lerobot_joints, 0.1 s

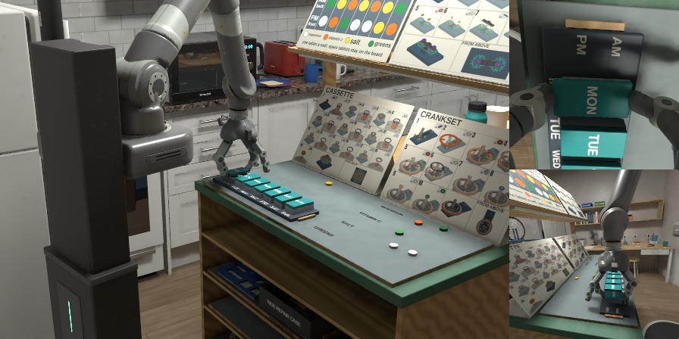R joints -15 44 6 111 -7 26 22, 535 194 58, 2 8 -100, 99 -14 1, 67, tips 0 -48 174, 30 95 176, 0 42 172, -30 94 176. Torso joints 916. Base. Camera -734 -1243 702, 65 69 -32, 73 -68 0
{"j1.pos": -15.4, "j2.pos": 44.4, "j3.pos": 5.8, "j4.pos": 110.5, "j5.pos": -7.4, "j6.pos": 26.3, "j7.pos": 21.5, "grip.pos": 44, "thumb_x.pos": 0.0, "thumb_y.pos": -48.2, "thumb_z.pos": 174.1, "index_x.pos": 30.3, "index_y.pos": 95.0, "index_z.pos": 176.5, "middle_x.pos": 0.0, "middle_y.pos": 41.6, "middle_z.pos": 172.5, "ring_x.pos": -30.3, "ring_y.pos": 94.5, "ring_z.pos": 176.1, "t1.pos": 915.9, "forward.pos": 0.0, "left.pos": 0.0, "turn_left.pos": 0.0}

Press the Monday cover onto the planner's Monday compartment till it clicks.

{"j1.pos": -14.9, "j2.pos": 46.1, "j3.pos": 6.1, "j4.pos": 109.6, "j5.pos": -7.4, "j6.pos": 26.8, "j7.pos": 21.0, "grip.pos": 34, "thumb_x.pos": 0.0, "thumb_y.pos": -17.1, "thumb_z.pos": 166.7, "index_x.pos": 30.3, "index_y.pos": 94.6, "index_z.pos": 176.7, "middle_x.pos": 0.0, "middle_y.pos": 1.1, "middle_z.pos": 162.4, "ring_x.pos": -30.3, "ring_y.pos": 94.6, "ring_z.pos": 176.0, "t1.pos": 914.6, "forward.pos": 0.0, "left.pos": 0.0, "turn_left.pos": 0.0}
